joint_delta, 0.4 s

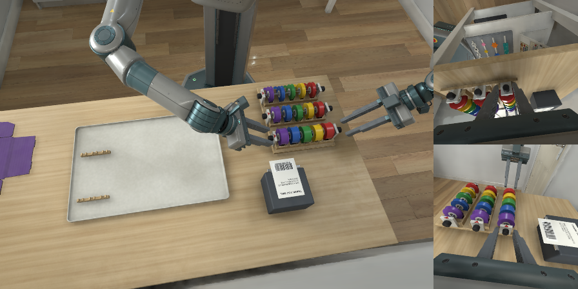R joints 76 -1 -87 71 -64 54 -57, 538 296 60, -33 69 -64, 91 43 0, 38. L joints 81 101 -98 101 -48 61 97, 422 543 58, 28 -61 -74, 91 42 0, 38. Torso joints 652. Base. Camera 948 240 786, -42 -11 -90, -29 96 2

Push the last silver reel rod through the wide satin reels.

R563562529593522526565552 L524560603507497627550553 B500500500
